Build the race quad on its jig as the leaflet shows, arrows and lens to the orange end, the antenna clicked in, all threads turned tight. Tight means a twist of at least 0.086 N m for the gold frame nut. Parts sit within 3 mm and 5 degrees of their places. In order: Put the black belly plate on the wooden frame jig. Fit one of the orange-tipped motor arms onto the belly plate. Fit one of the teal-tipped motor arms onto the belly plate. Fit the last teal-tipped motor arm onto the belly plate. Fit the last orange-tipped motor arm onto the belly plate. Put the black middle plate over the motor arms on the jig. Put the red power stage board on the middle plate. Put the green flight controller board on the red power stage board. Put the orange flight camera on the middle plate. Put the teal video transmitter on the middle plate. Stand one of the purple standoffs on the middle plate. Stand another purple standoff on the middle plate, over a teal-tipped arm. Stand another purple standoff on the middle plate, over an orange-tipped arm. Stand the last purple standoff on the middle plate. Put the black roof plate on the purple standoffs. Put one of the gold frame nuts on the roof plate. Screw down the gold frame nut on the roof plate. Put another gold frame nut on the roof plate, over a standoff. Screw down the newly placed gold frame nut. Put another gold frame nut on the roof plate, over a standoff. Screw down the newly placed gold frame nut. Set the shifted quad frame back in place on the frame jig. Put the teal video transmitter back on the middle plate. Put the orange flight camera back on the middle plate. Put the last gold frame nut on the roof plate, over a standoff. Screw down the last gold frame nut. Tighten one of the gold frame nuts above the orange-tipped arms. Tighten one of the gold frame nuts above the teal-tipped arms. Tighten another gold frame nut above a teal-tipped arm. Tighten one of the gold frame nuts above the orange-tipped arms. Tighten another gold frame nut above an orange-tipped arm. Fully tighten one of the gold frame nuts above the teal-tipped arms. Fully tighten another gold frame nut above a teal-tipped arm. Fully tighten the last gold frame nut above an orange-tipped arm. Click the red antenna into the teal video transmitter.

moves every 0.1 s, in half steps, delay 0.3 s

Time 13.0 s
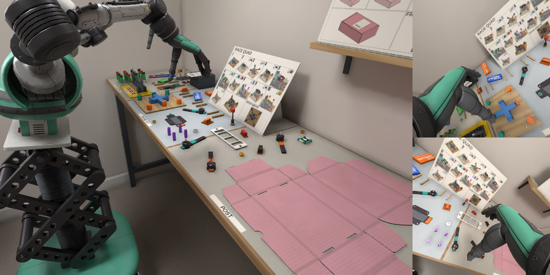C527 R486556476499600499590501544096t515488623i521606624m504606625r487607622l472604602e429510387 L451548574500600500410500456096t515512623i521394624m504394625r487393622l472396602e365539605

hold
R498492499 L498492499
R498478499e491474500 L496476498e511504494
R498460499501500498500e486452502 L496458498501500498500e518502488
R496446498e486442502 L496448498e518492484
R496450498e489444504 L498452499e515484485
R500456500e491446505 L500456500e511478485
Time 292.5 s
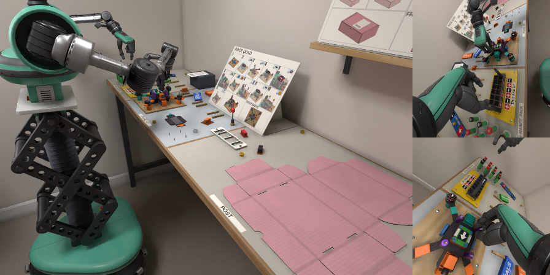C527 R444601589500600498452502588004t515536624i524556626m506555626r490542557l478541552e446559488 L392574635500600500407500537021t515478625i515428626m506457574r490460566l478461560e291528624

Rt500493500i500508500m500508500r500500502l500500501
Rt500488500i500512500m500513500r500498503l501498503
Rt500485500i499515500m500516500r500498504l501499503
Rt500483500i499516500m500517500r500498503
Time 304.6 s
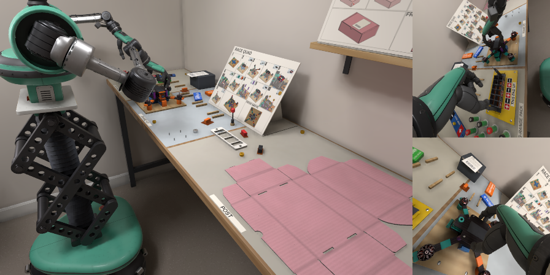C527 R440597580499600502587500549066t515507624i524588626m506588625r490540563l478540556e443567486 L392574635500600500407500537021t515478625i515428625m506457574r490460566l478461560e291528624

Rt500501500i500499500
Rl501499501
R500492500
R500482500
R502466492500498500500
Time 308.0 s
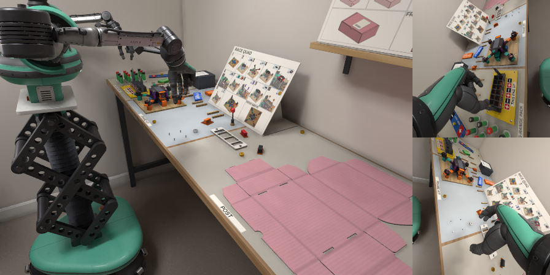C527 R478573476500600500521500598071t515504624i524589625m506590625r490540566l479539559e412514399 L393574635500600500407500537021t515478625i515428625m506457574r490460566l478461560e291528624

B527453500
B531448499
B533445499
B533444500
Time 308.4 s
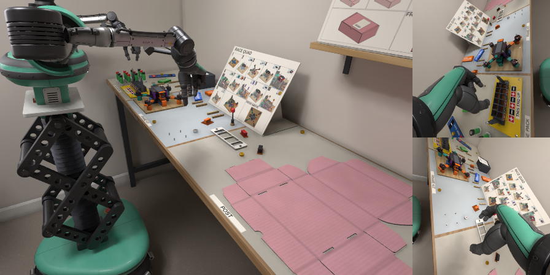C527 R489573469500600500521500598071t515504624i524589625m506590625r490540566l479539559e424514392 L404574628500600500407500537021t515478625i515428625m506457574r490460566l478461560e303528617

B532445500
B531448500
B528452499
B524459500
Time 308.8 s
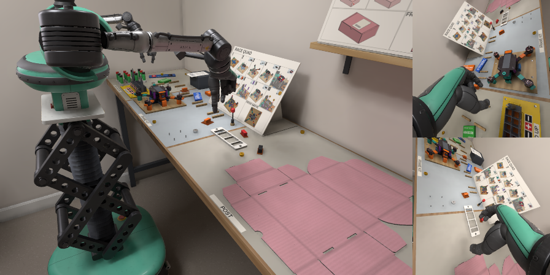C527 R513574455500600500521500598071t515504624i524589625m506590625r490540566l479539559e447514378 L428574614500600500407500537021t515478625i515428625m506457574r490460566l478461560e326528603

B519467500
B514476500
B508487499
hold
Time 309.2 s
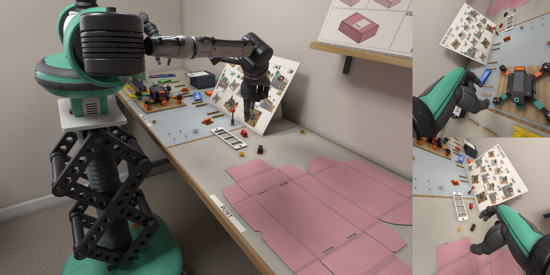C527 R534574442500600501521500598071t515504624i524589625m506590625r490540566l479539559e467514365 L449574601500600500407500537021t515478625i515428625m506457574r490460566l478461560e347528591

hold
hold
hold
hold
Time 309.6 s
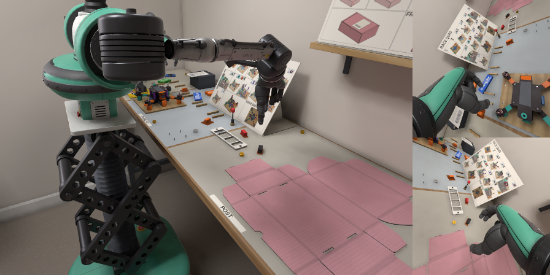C527 R541574438500600501521499598071t515504624i524589625m506590625r490540566l479539559e474514361 L456573597499600500407499537021t515478625i515428625m506457574r490460566l478461560e354528587

R512506504500502500500t500502500i500497500m500498500
R516506516502506501500t500508500i500492500m500492500
R528512533503510499500t500512500i500488500m500488500
R542518545503514499500t500511500i500488500m500488500
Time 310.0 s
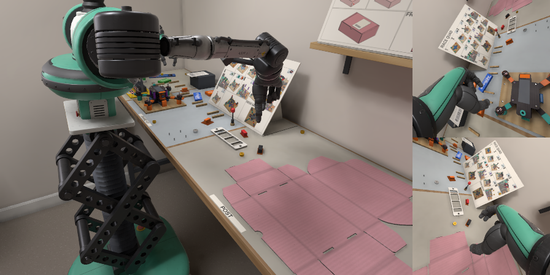C527 R540573438500600500521500598071t515504624i524589625m506590625r490540566l479539559e474514361 L455574597500600500407500537021t515478625i515428625m506457574r490460566l478461560e354528587

R561528560504520497500t500511500i500488500m500488500
R575534572505524498500t500510500i500489500m500488500
R582538580505526498500t500509500i500495500m500495500
R584538584506528497500t500503500i500496500m500496500
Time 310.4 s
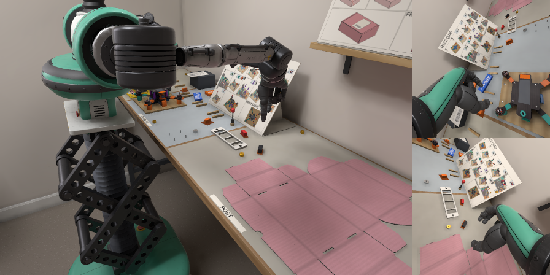C527 R546576445500600502528498596048t515514624i524577625m506578625r490540566l479539559e481519364 L455574597500600500407500537021t515478625i515428625m506457574r490460566l478461560e354528587

R585538587506530494500t500504500
R583538586506530494500t500503499i500497499m500497499r500500499e558562582
R583538586506528494500t500502500i500499500m500499500e553550588
R584538584506528494500t500501500i500501500
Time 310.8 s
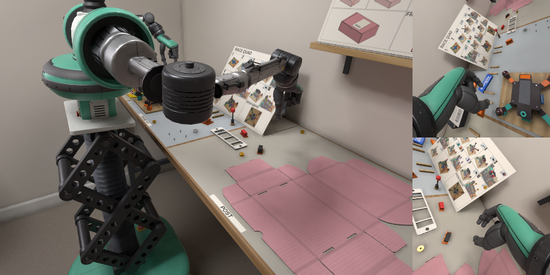C527 R563584461501600506545494589028t515525625i524568625m506568625r490540566l479539559e496537375 L455574597500600500407500537021t515478625i515428625m506457574r490460566l478461560e354528587

R582540583504528493500
R575542577504526493500
R553550554503518495500
R530556528500510496500
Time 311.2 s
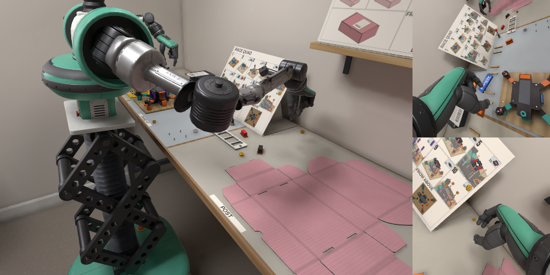C527 R581593480505599509563490577024t515527624i524566625m506566625r490540566l479539559e507550394 L455574597500600500407500537021t515478625i515428625m506457574r490460566l478461560e354528587

R513546509
R504530502
R501514498
hold
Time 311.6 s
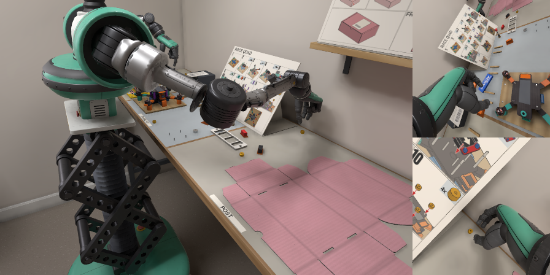C527 R592603492509599509572487568024t515527624i524567625m506566625r490540566l479539559e512556410 L455574597500600500407500537021t515478625i515428625m506457574r490460566l478461560e354528587

hold
hold
hold
R500508504
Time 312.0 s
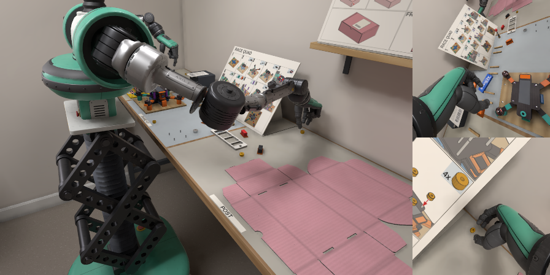C527 R593607492510599509572486568024t515527624i524567625m506566625r490540566l479539559e511557412 L455574597500600500407500537021t515478625i515428625m506457574r490460566l478461560e354528587

R502518508
R501526510
R502526505
R499524502
R500520500
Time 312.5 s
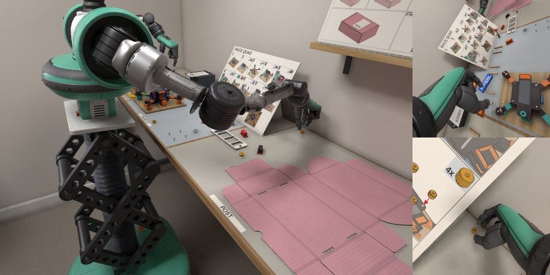C527 R593610493510599509572486568024t515527624i524567625m506566625r490540566l479539559e511558413 L455574597500600500407500537021t515478625i515428625m506457574r490460566l478461560e354528587

R500510500
R500502500
hold
hold
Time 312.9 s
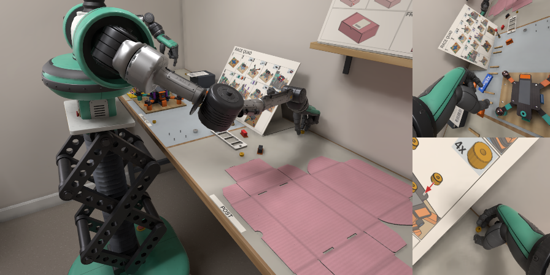C527 R593615494510599509572486568024t515527624i524567625m506566625r490540566l479539559e511560415 L455574597500600500407500537021t515478625i515428625m506457574r490460566l478461560e354528587

R497500496497500505500
R494502494493500510500
R490502493490500510500
R488502489490500510500
R488502489493500510500
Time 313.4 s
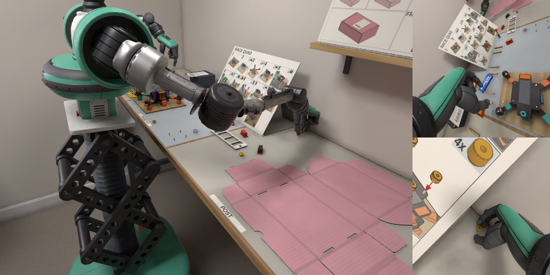C527 R593615493508599508572489568024t515527624i524567625m506566625r490540566l479539559e511560415 L455574597500600500407500537021t515478625i515428625m506457574r490460566l478461560e354528587

R490502490494500506500
hold
hold
R498500499
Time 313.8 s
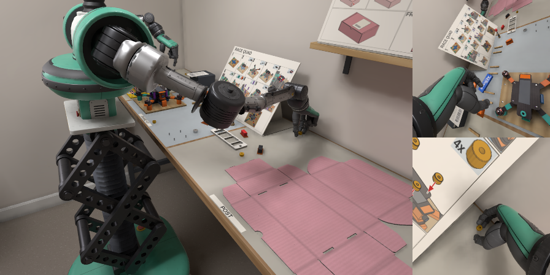C527 R590616491501600501573499568024t515527624i524567625m506566625r490540566l479539559e512558416 L455574597500600500407500537021t515478625i515428625m506457574r490460566l478461560e354528587

hold
hold
R500502500t500499500
R500504500
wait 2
Rt500504500i500496500m500495500
hold
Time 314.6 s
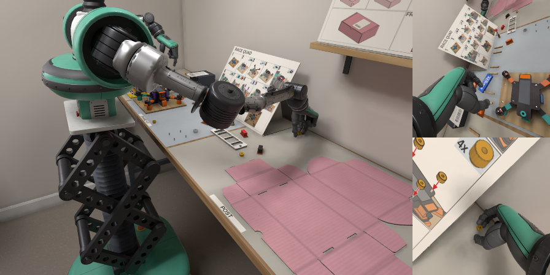C527 R590616490500600500573500568024t515528624i524567625m506566625r490540566l479539559e512558415 L455574597500600500407500537021t515478625i515428625m506457574r490460566l478461560e354528587

Ri500496500m500494500
Rt500505500i500495500m500494500
Rt500505500m500494500
Rt500505500i500495500m500494500
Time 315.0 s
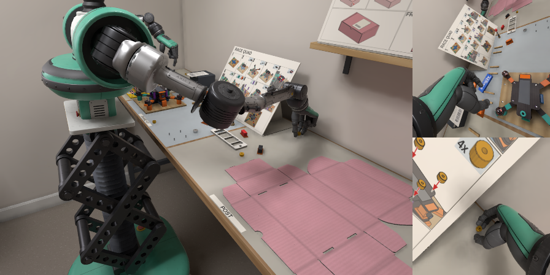C527 R589616490500600500573500568019t515529624i524563625m506562626r490540566l479539559e512558415 L455574597500600500407500537021t515478625i515428625m506457574r490460566l478461560e354528587

Rt500506500i500495500m500494500
Rt500507499i500495500m500495499
Rt500505499i499499500m500498499
Rt501509497i499498499m500497498r500501499l500500499
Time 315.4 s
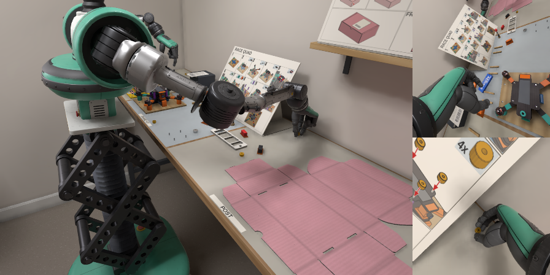C527 R589616490500600500573500568010t515531625i524558625m506555626r490540566l479539559e512558415 L455574597500600500407500537021t515478625i515428625m506457574r490460566l478461560e354528587

Rt501514496i499496498m499496497r500500497l500500497
Rt501514495i499495497m499495497l501500497
Rt501514496i499493498m499494498r500500497
Ri498493498m500494498r500500497l501501498
